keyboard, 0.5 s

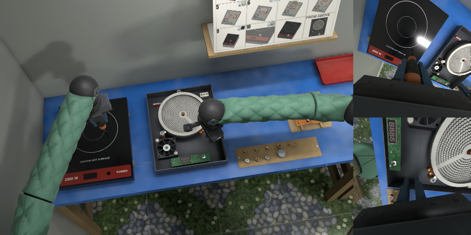R 65 1315 594, 0 100 0, -46 0 89, 14. L -323 1169 602, 0 100 0, 92 0 40, 29. Base. Camera 1415, -4 89 46, 100 5 0

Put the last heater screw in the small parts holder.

R> a117 r1 w27 q10 L> x29
